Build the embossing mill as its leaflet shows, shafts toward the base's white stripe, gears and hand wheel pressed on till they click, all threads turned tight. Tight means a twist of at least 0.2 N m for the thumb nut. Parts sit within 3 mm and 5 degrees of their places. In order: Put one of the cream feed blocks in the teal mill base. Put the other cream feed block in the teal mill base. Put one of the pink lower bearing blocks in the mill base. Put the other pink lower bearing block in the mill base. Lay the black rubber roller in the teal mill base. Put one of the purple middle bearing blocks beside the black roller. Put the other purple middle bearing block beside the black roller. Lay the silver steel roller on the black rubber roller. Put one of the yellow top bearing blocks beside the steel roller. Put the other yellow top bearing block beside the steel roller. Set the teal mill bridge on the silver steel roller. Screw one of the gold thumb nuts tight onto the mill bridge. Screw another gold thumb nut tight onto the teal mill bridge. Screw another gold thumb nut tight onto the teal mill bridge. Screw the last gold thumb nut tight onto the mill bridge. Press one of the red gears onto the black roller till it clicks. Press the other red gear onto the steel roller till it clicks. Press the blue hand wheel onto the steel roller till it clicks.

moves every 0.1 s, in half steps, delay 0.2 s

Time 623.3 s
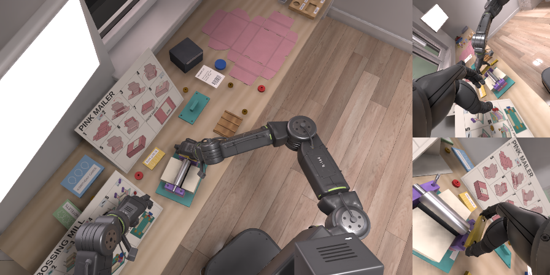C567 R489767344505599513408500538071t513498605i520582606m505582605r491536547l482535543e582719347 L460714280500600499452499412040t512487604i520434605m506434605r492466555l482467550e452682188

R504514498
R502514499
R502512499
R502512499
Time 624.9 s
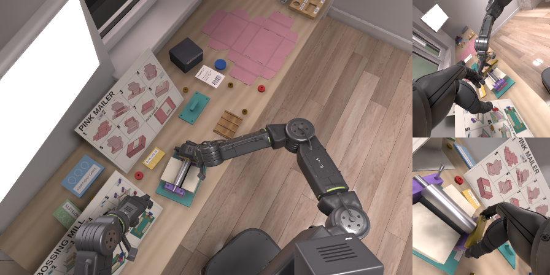C567 R489772344505599513408499538075t512496604i520584605m505584605r491536547l482535543e582722346 L460714280500600499452499412040t512487604i520434605m506434605r492466555l482467550e452682188

Rt500495499r501497503l500499503
Rm500502500r500498505l501498503
Ri499502499r500499503l501499504
Ri499503499r500500502l500500503
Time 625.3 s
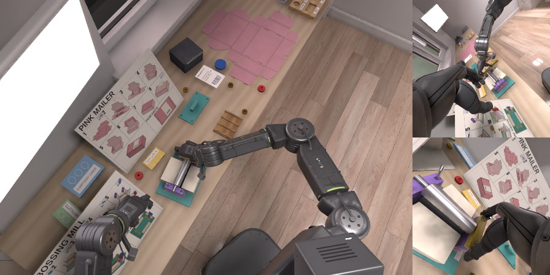C567 R489772344505599513408500538080t512491603i520587605m505588605r492534549l482534545e582722346 L460714280500600499452499412040t512487604i520434605m506434605r492466555l482467550e452682188

Rr500500502l500500503
Ri500503499
Ri501500500r500500502
Ri500498501r500500502l500500501
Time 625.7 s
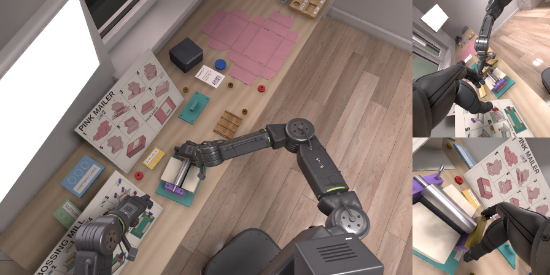C567 R489772344505599513408500538080t512490603i519590604m505588605r492534553l482533549e582722346 L460714280500600499452499412040t512487604i520434605m506434605r492466555l482467550e452682188

hold
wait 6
R504470500t500499500i500501500m500501500
R513442505500502500500
R544426519496506502500
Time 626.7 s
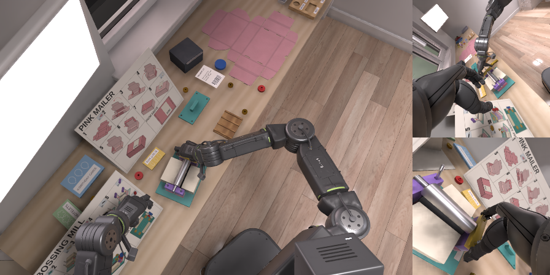C567 R489772344505599513408500538080t512490603i520588605m505588605r492533555l482533550e582722346 L460714280500600499452499412040t512487604i520434605m506434605r492466555l482467550e452682188

R580434532493512503500e580468521
R606480543489516505500e607486519
R615532548485520506500e616510509
R604580544485520506500e605534498
